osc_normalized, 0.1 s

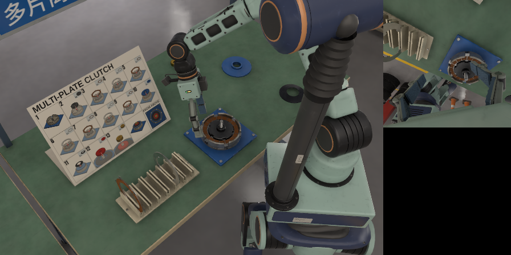R 225 365 116, -27 -26 -93, 96 -5 -26, 127. Base. Camera -616 339 1130, 63 4 -78, 7 -100 0

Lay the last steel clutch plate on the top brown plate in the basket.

[-0.056, 0.020, 0.029, 0.092, 0.062, 0.039, -0.33, 0.000, 0.000, 0.000]
